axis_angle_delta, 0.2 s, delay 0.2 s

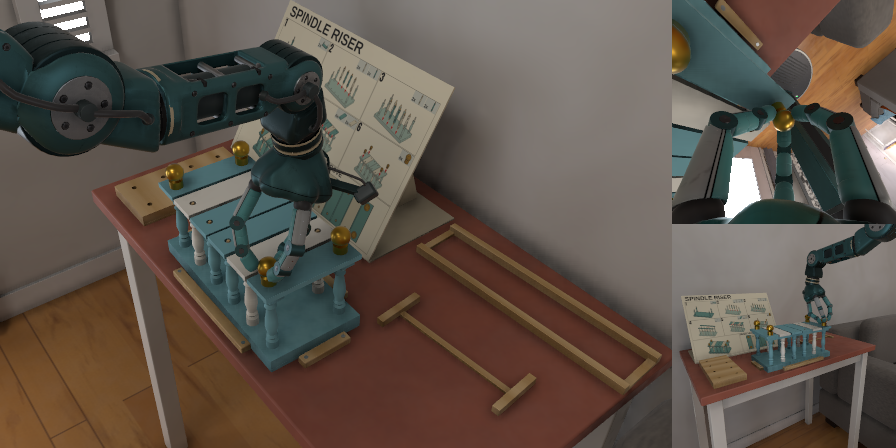R 166 469 167, 0 -46 -89, -1 -89 46, 22, tips 0 -20 152, 17 10 152, -17 10 152. Base. Camera 609 -45 763, -44 65 -62, 82 57 1

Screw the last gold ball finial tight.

position: -0.1 0.0 0.1; rotation: 0.00 0.00 1.00 23.7; gripper: 2.5; thumb: 0.0 -0.1 0.0; index: 0.1 0.0 0.0; middle: -0.1 0.1 0.0
base: 0.0 0.0 0.0
